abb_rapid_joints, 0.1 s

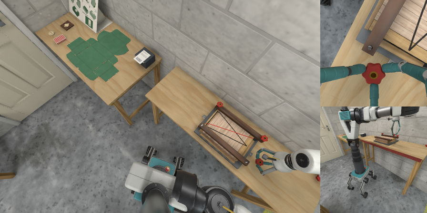R joints 88 109 -71 122 -82 99 -142, 287 -467 965, 1 -1 -100, 91 -41 1, 30, tips 0 -21 197, 19 11 199, -18 11 198. Torso joints 289. Base. Head 20 69. Camera 102 7 1788, 34 13 -93, 34 -94 -1
MoveAbsJ [88.2,109.2,-71.2,122.0,-82.4,98.7,-142.4], vmax, fine, tool0;
g_MoveTo 29.7;
Set_thumb [0.0,-21.2,197.2];
Set_index [18.6,10.9,198.6];
Set_middle [-17.6,11.4,198.4];
Set_torso [288.8];
Set_base [0.0,0.0,0.0];
Set_head [19.6,68.6];

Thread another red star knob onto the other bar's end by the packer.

MoveAbsJ [88.1,108.7,-70.8,124.9,-81.1,99.0,-156.6], vmax, fine, tool0;
g_MoveTo 50.9;
Set_thumb [0.0,17.9,181.0];
Set_index [-31.5,-23.2,166.6];
Set_middle [31.4,-21.8,167.4];
Set_base [-0.1,-0.1,0.0];
